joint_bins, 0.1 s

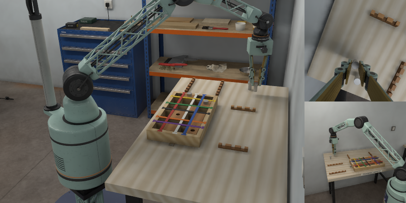R joints 31 50 67 0 63 109, 859 -492 924, 0 0 -100, -65 76 0, 25. Torso joints 21. Base. Camera -787 -1360 1682, 62 65 -44, 71 -71 -4

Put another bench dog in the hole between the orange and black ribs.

129 123 130 128 131 127 0 128 128 128 128
